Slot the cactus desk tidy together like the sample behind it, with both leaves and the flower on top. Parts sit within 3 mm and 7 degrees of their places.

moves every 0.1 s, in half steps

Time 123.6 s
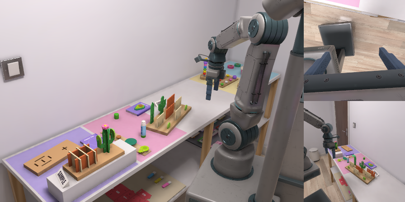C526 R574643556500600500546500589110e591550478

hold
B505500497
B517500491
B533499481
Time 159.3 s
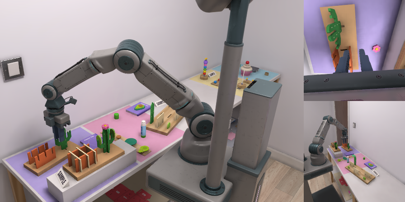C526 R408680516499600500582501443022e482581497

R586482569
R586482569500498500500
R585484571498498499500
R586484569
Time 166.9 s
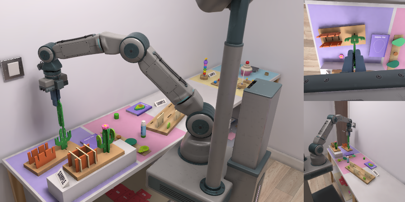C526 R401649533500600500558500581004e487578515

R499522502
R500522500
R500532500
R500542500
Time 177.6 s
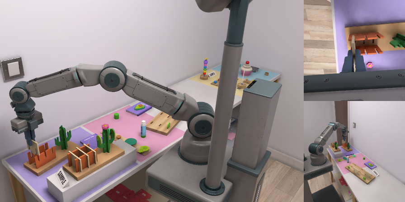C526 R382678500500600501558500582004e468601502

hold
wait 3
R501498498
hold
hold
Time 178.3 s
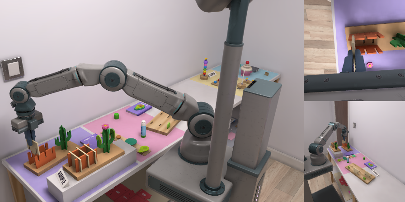C526 R382678500500600500558500582004e468601502

hold
R499506502
R499512502
R500518500
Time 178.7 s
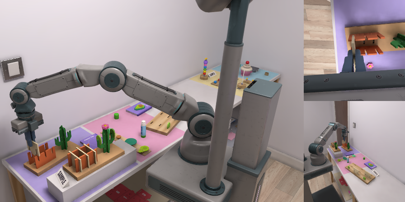C526 R382679500500600500558500582004e468602502

R500520500
R500530500
R500542500
R500548500
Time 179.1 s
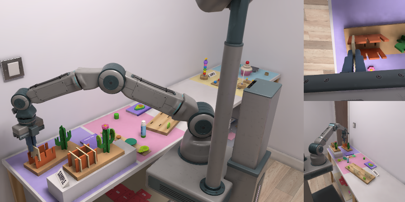C526 R382686500500600500558500582004e467604502

R500546500
R502534501
R502522501
R500514500
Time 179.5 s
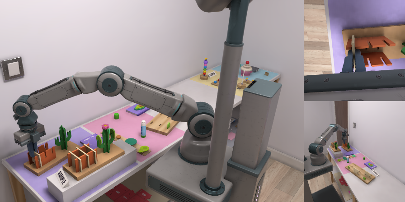C526 R382693500500600500558500582004e466606502

R500512500
R500510500
R500506500
hold
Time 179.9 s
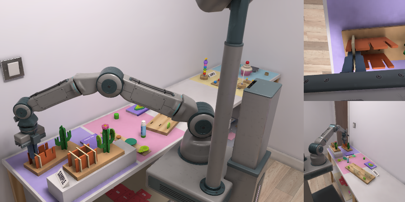C526 R382695500500600500558500582004e465607502

hold
hold
R502500501500500500510
hold
hold
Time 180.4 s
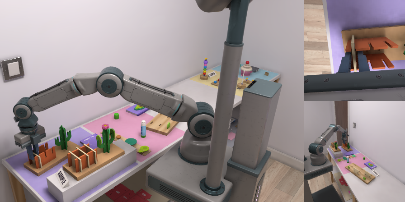C526 R382695500500600501558500582014e465607502

hold
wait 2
R500472500500502500500
R505446503500504500508
R530438516500510500500
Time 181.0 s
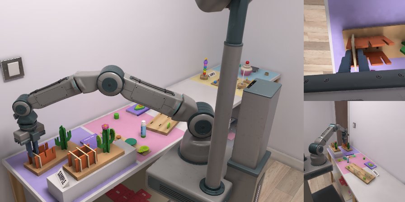C526 R382690500500600501559500581022e466605502

R562454533500516500500
R586472551500522500500
R598484558500522500500
R601494562499522497500
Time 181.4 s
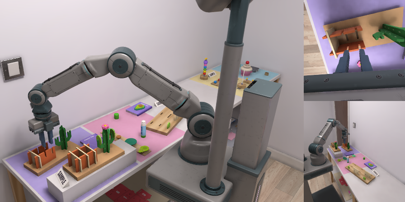C526 R395683508500600501568500574022e477587506

R598496562499522497500
R597496567501522498500
R597496567500522500500
R597498567500522500500
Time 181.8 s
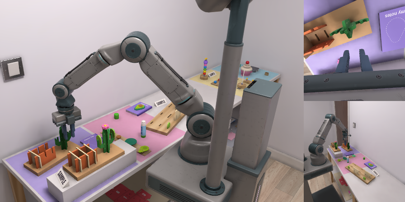C526 R415682521500600501578499562022e489574510

R595498570500522500500
R594498569501522498500
R594498569501522498500
R593500571499522497500
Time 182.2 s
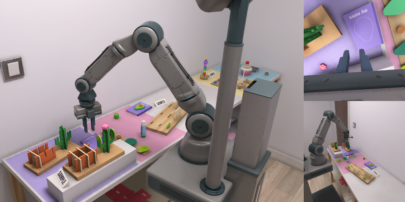C526 R437682536500600501588500548022e500566514

R592500573500522500500
R592500575500522500500
R592498573500522500500
R590498574501522498500
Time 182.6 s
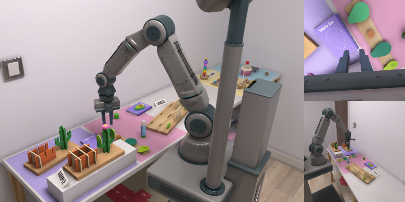C526 R455682551500600500594500533022e510562519

R590500574501522498500
R589500576500522500500
R588500578500522500500
R588500578500522500500
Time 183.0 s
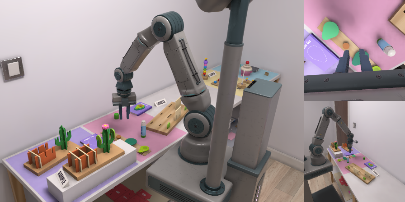C526 R474682566500600500598500518022e517559524

R587500577501522498500
R586500578501522498500
R585500580500522500500
R586500581500522500500
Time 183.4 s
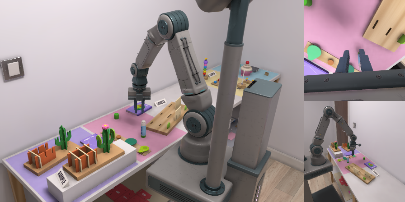C526 R489682580500600500600500505022e522559530

R586500581500522500500
R584500582501522498500
R583500584501522498500
R582502584500522500500
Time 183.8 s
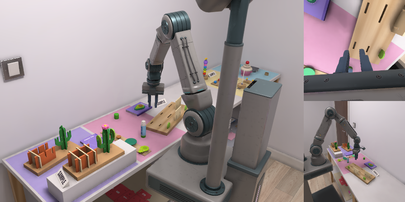C526 R509682599501600500599499487022e526561538

R582502584500522500500
R581502585500522500500
R579502586500522500500
R579502586500522500500
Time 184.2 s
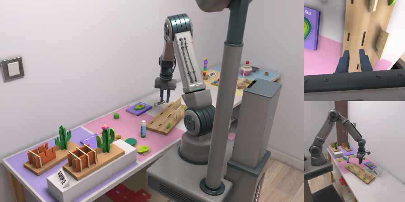C526 R525682616500600500596500472022e529566549

R578504588501522498500
R575506588503522499500
R570508585502522501500
R557512568500518500500
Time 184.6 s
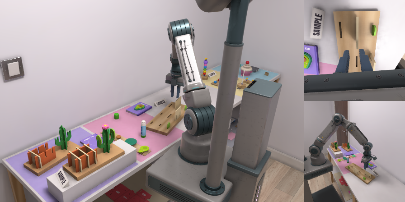C526 R541683633500600500590500457022e533574562

R537516546500512500500
R516512524
hold
hold
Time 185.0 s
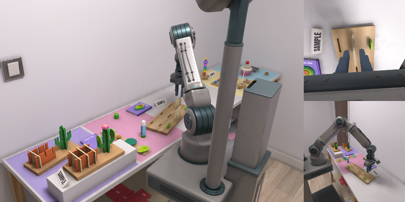C526 R546686640500600500588500453022e535578567

hold
hold
hold
R497500501
hold
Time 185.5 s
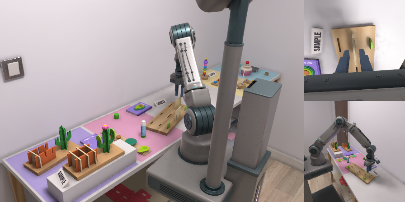C526 R546686640500600500588500453022e535578567

hold
hold
R501518498
R501536498
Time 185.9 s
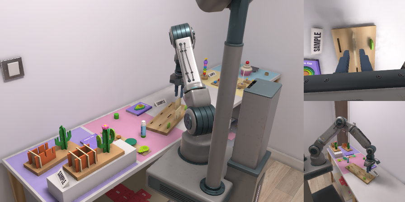C526 R545686640500600500588500453022e534579567

R501546498
R500538500
R501524498
hold
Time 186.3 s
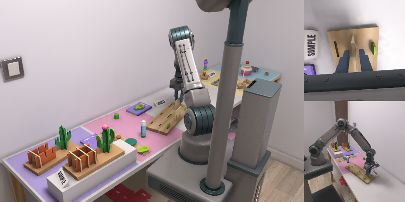C526 R546694640500600500588500453022e534582570

R500500500
R498500499500500500478
hold
R500500500
hold
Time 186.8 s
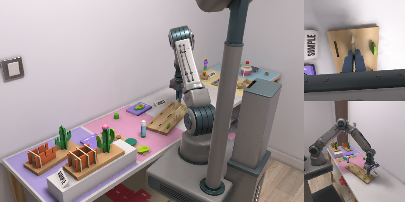C526 R545694639500600500588500453004e534582570

hold
hold
R501476494
R503452483
R493432458500494500500
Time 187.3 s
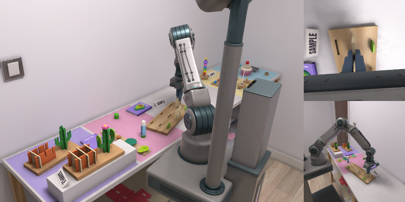C526 R546690638500600500588500453004e535579568

R476432436500488500500
R455442421500484500500
R443454418498480499500
R434464417498478499500
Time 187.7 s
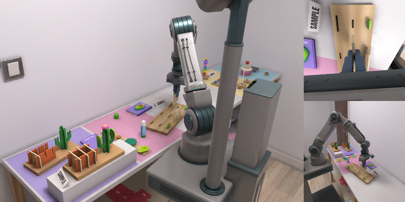C526 R538678624500600501593500462004e533567553

R428470418498478499500
R425474419500478500500
R423476422500478500500
R421478423500478500500
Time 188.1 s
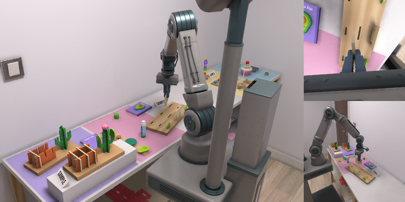C526 R523673608501600501597500477004e532560538

R419480422498478499500
R419480422498478499500
R421482423499478502500
R419482425499478502500
